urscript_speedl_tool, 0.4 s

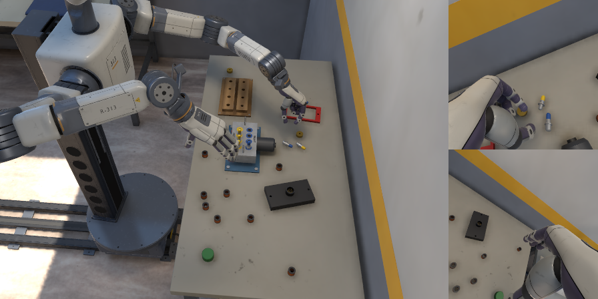R -33 772 641, 0 100 0, 99 0 -17, 96, tips 15 -12 123, 21 106 124, 4 106 125, -13 107 122, -28 104 102. L 244 1042 992, -11 95 -30, -99 -11 3, 12, tips 15 -28 124, 16 -65 125, 6 -44 74, -10 -40 66, -21 -39 59. Base. Camera 1144, 0 77 63, 100 0 0

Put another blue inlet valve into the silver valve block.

speedl(in_tool([0.000, 0.000, 0.000, 0.00, 0.00, 0.00]), a=5) # right
rq_move(0) # right
set_thumb([0.000, 0.000, 0.000]) # right
set_index([0.000, 0.000, 0.000]) # right
set_middle([0.000, 0.000, 0.000]) # right
set_ring([0.000, 0.000, 0.000]) # right
set_little([0.000, 0.000, 0.000]) # right
speedl(in_tool([-0.168, -0.015, -0.020, 0.16, -0.11, -0.67]), a=5) # left
rq_move(225) # left
set_thumb([0.000, 0.000, 0.000]) # left
set_index([0.000, 0.000, 0.000]) # left
set_middle([0.000, 0.000, 0.000]) # left
set_ring([0.000, 0.000, 0.000]) # left
set_little([0.000, 0.000, 0.000]) # left
set_base([0.000, 0.000, 0.000])
